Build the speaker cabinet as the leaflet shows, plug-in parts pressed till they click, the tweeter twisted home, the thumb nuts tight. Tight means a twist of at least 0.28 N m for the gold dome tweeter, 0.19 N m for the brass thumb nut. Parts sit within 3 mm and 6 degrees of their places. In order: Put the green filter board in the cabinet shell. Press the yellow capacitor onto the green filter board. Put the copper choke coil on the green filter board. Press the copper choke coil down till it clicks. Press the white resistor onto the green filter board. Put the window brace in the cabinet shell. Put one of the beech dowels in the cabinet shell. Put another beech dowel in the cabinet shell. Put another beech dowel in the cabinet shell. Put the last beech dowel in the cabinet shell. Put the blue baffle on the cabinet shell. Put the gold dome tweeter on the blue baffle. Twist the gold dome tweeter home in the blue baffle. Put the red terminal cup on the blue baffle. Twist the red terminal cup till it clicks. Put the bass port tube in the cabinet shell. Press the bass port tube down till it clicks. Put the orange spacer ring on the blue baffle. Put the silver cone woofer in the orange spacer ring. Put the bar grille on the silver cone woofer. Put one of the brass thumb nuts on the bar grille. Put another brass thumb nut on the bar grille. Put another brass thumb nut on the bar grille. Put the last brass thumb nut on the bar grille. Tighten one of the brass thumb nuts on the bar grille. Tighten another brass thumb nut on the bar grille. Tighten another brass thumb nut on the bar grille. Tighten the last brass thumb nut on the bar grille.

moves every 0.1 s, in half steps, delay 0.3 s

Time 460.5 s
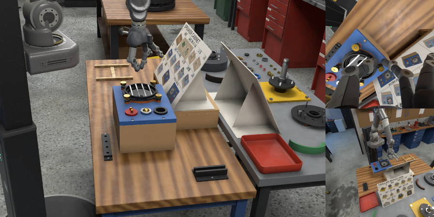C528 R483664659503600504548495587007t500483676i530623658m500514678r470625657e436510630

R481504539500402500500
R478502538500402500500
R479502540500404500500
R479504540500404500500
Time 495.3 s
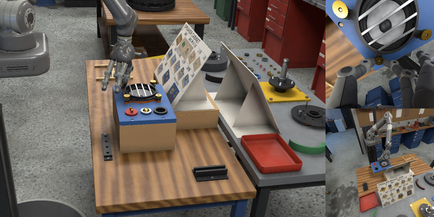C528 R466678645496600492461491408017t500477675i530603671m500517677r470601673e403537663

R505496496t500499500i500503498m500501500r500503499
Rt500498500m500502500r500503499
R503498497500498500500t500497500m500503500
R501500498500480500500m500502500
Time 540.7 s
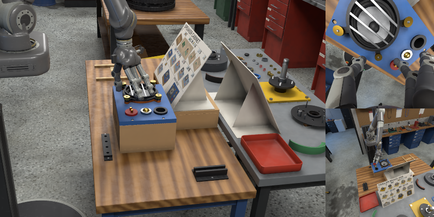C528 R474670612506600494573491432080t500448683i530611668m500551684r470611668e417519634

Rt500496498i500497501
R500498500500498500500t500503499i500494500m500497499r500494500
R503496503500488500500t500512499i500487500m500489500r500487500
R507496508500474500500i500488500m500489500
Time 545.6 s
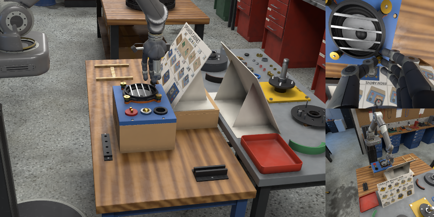C528 R499674651499600505485495599005t500484676i530514678m500512677r470514678e440530623

R500508500498618501500m500505503e470514566
R500510500498618501500m500506503e471518563
R499510498499618502500e470522561
R499510498499616502500m500508504e471528563
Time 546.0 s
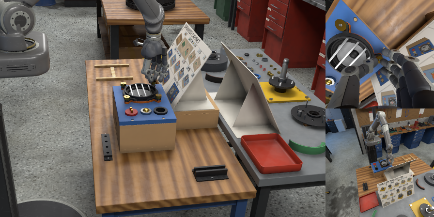C528 R499673651503600504567495574004t500484676i530514678m500511677r470514678e434530633

R499510498498616501500m500508504e471532563
R498510499498618501500m500509504e471538563
R498510499501618502500e474544560
R499510498501618502500m500510504
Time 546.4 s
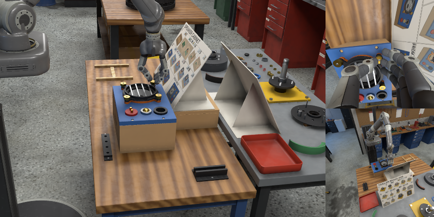C528 R499673651505600500600495494004t500484676i530514678m500511677r470514678e428534646

R499510498499618502500
R500510500501616502500m500511504
R500510500500616500500m500511505
R499510498501618502500m500511505
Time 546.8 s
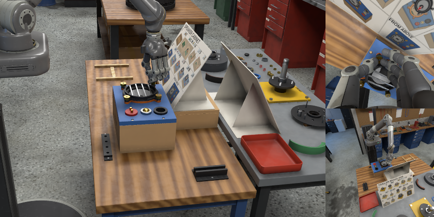C528 R499673651503600497558496418005t500484676i530514678m500512677r470514678e421541658

R498510499501618502500m500511505e489562541
R498512499501616502500
R498512499500616500500m500512504
R498512499500618500500m500512504
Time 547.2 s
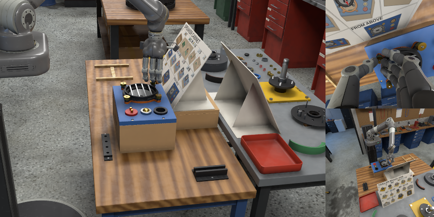C528 R500673651499600496472496404005t500484676i530514678m500512678r470514678e417552668

R498510501501608502500
R498502501501562502500
R498494501502506499500m500512504
R496494501502448499500m500510504
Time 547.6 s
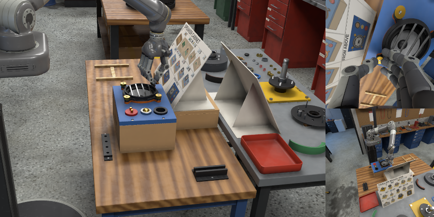C528 R500673651496600498408496460006t500484676i530514678m500513678r470514678e415564675

R498496501500404500500m500496498
R500498500500388500500m500491497e506454477
R499498502500386500500m500490496
R498498501500386500500
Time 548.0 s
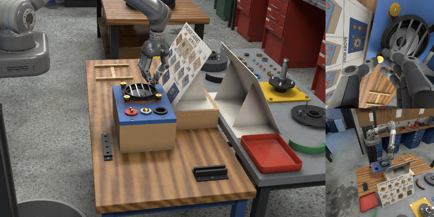C528 R499672651496600498414496450018t500484676i530514678m500525682r470514678e415563675

R498498501500386500500
R500500500500386500500m500499500
R500500500502386499500e513454460
R498500499502386499500
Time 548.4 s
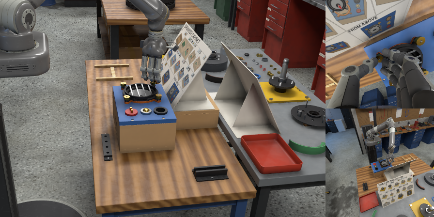C528 R499672651499600496484495401008t500484676i530514678m500515678r470514678e417553668

R498500499499386498500
R499498498499386498500
R499498498500386500500
R500498500500386500500
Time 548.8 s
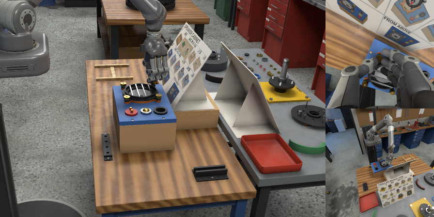C528 R499672651503600497566496425007t500484676i530514678m500514678r470514678e420542659

R500500500500386500500
R499500498500386500500
R501500498500386500500e530484449
R501500498501388502500
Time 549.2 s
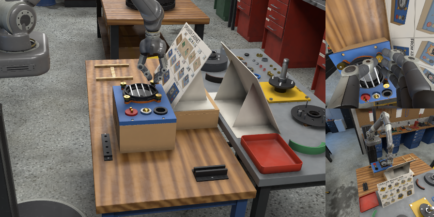C528 R499672651505600500600495504007t500484676i530514678m500514678r470514678e426533647

R502500499500386500500
R502500499500386500500
R499500498500386500500
R500500500500386500500e525500459
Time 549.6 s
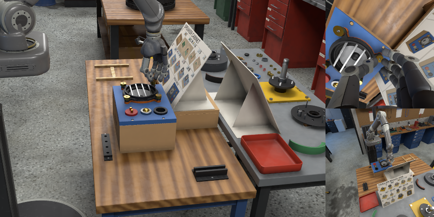C528 R499672651503600503561496579007t500484676i530514678m500514678r470514678e433529635

R502498501500386500500
R501500502500386500500
R500502500500386500500
R502500499500386500500e520508471
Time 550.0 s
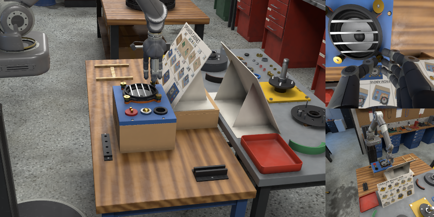C528 R499672651500600504487496599007t500484676i530514678m500514678r470514678e439529624

R500500500500396500500
R498500501500436500500
R500500500
R500500500500498500500
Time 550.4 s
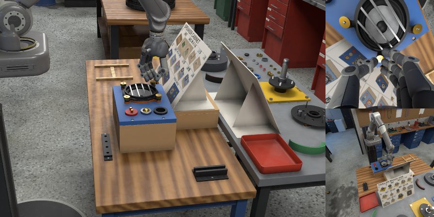C528 R500672651496600502410496544007t500484676i530514678m500514678r470514678e444530616

hold
hold
R500508500
R500516500500508500500
R500512500500550500500
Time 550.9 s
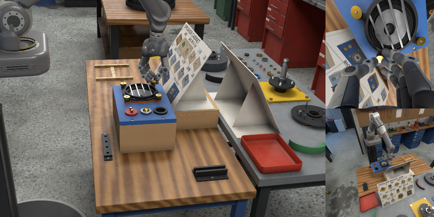C528 R500672651496600501404496527007t500484676i530514678m500514678r470514678e445531614

R502508499500594500500
R502508499500612500500
R499508498500616500500e477498540
R501508498500618500500e474498545
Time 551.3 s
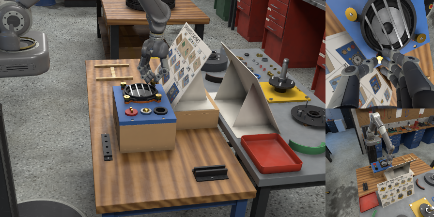C528 R499674651496600502409496542007t500484676i530514678m500513677r470514678e445531616

R501508498500618500500m500502502
R501508498498618501500
R499508498498618501500
R499508498498616501500m500502502
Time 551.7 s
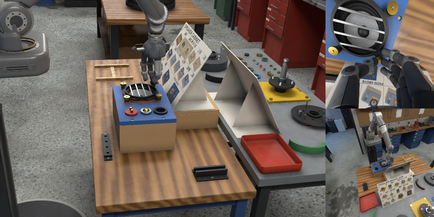C528 R499674651499600505474495596006t500484676i530514678m500513677r470514678e440530623

R499508498498618501500e470514561
R499510498498618501500m500503502e469518564
R499510498498618501500m500504503e471524563
R499510496501618502500e471528563
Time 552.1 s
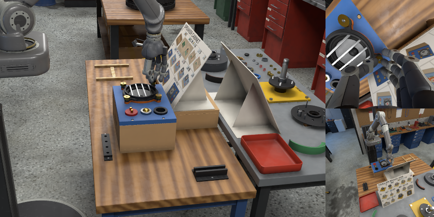C528 R499674651502600504549495587006t500484676i530514678m500513677r470514678e434530633

R498510499501616502500m500505503
R498510499499616502500
R498510499499618502500
R499512498499618502500m500506503
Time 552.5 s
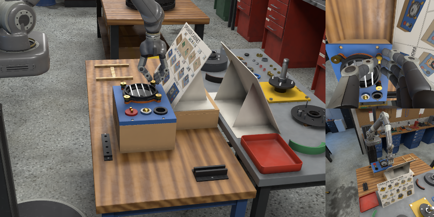C528 R500673651505600501600495505005t500484676i530514678m500512677r470514678e427534646

R499512498499618502500
R498510501500618500500e479556554
R498512501500616500500m500507503e480560550
R498512501501618502500e487560541
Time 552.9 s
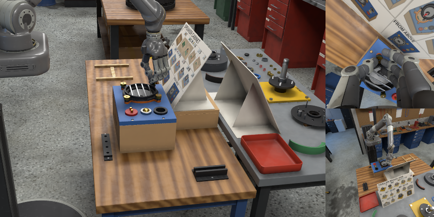C528 R500673651504600498575496433006t500484676i530514678m500513678r470514678e421542658

R500512500501618502500e492558536
R500512500501618502500m500507503e493556533
R500512500500616500500e492556530
R500512500500616500500m500507504e492556528
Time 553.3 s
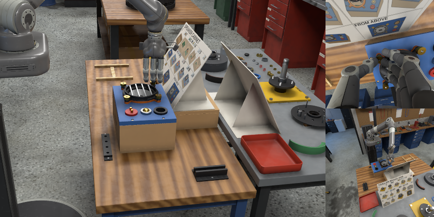C528 R500673651500600495495496400006t500484676i530514678m500513678r470514678e417553668

R499510498502608499500m500507504e492552523
R500502500502562499500
R498494501500506500500
R498494501500448500500m500505502
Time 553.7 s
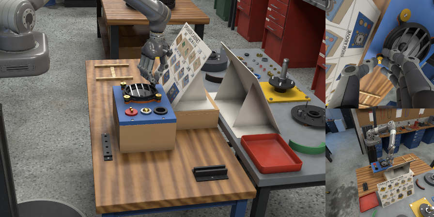C528 R500673651496600497413495450007t500484676i530514678m500514678r470514678e415564675

R500496500500406500500m500497498
R500498500500388500500m500495497
R498498501500386500500
R498500501500386500500e508452470
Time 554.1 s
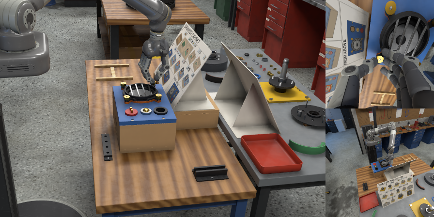C528 R499672651496600498409496458013t500484676i530514678m500520681r470514678e414564675

R498500501500386500500m500498499
R500500500500386500500
R499498498502386499500m500499500
R498498499502386499500e518454457
